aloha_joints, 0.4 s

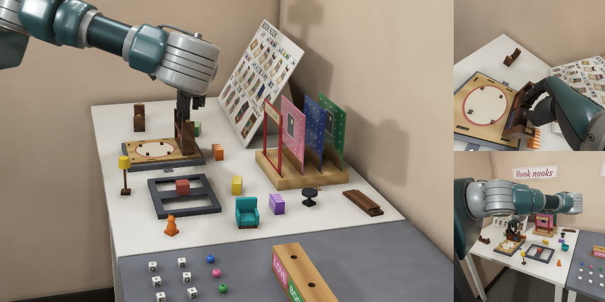R joints 63 61 -87 110 81 -32 -11, 495 -106 894, 3 11 -99, 56 82 11, 14, tips 15 32 124, 24 60 126, 6 60 125, -10 41 58, -22 41 53. Torso joints 746. Base. Camera -440 -1279 1462, 62 67 -40, 74 -68 1
[1.098, 1.070, -1.511, 1.912, 1.409, -0.561, -0.193, 0.14, 0.015, 0.032, 0.124, 0.024, 0.060, 0.126, 0.006, 0.060, 0.125, -0.010, 0.041, 0.058, -0.022, 0.041, 0.053, 0.746, 0.000, 0.000, 0.000]

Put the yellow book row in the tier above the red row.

[1.103, 1.070, -1.508, 1.914, 1.412, -0.566, -0.192, 0.17, 0.015, 0.031, 0.124, 0.024, 0.062, 0.125, 0.006, 0.062, 0.125, -0.010, 0.041, 0.064, -0.021, 0.040, 0.058, 0.746, 0.000, 0.000, 0.000]
